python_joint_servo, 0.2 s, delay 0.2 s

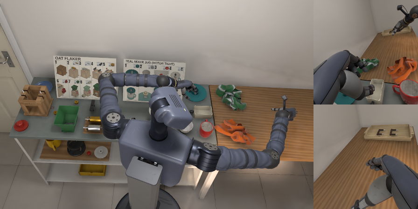R joints 57 63 -54 60 47 -37 93, 698 -609 204, 66 25 -71, 36 -93 0, 96, tips 15 -13 123, 21 106 124, 3 106 125, -12 107 122, -28 105 102. L joints 82 36 -87 108 -120 29 -128, 536 -56 272, 2 -53 -85, -74 56 -37, 20, tips 15 -22 124, 15 -72 125, 6 -43 74, -10 -40 66, -21 -39 60. Torso joints 792. Base. Camera -529 -154 1460, 60 18 -78, 34 -94 5
right.servo_j([0.995, 1.091, -0.950, 1.052, 0.826, -0.642, 1.615])
right.gripper.move(0.096)
right.move_thumb(0.015, -0.013, 0.123)
right.move_index(0.021, 0.106, 0.124)
right.move_middle(0.003, 0.106, 0.125)
right.move_ring(-0.012, 0.107, 0.122)
right.move_little(-0.028, 0.105, 0.102)
left.servo_j([1.434, 0.631, -1.526, 1.882, -2.102, 0.515, -2.235])
left.gripper.move(0.020)
left.move_thumb(0.015, -0.022, 0.124)
left.move_index(0.015, -0.072, 0.125)
left.move_middle(0.006, -0.043, 0.074)
left.move_ring(-0.010, -0.040, 0.066)
left.move_little(-0.021, -0.039, 0.060)
torso.move(0.792)
base.move(0.000, 0.000, 0.000)

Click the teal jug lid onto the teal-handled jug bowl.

right.servo_j([0.992, 1.095, -0.949, 1.056, 0.827, -0.641, 1.617])
right.move_thumb(0.015, -0.013, 0.122)
right.move_middle(0.004, 0.106, 0.125)
left.servo_j([1.433, 0.628, -1.523, 1.884, -2.110, 0.520, -2.227])
left.move_middle(0.006, -0.044, 0.074)
left.move_little(-0.022, -0.039, 0.060)
base.move(-0.002, 0.000, 0.178)
